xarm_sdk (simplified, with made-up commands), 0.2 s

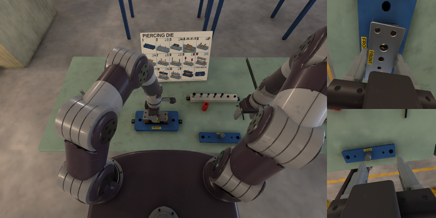R 336 -377 1056, 1 0 -100, 1 -100 0, 63. L 400 38 951, -1 1 -100, 99 -11 -2, 56. Base. Head -1 61. Camera 9 -3 1726, 48 0 -88, -1 -100 0
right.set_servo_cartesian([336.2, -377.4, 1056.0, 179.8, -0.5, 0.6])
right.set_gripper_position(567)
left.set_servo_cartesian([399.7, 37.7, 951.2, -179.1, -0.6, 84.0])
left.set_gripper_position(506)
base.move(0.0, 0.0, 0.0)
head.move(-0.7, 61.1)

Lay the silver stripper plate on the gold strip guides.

right.set_servo_cartesian([336.1, -377.2, 1056.0, 179.8, -0.5, 0.6])
left.set_servo_cartesian([400.7, 32.7, 944.4, -179.6, -0.7, 89.0])
left.set_gripper_position(412)
base.move(-0.2, 0.0, 0.0)
head.move(-0.8, 61.1)
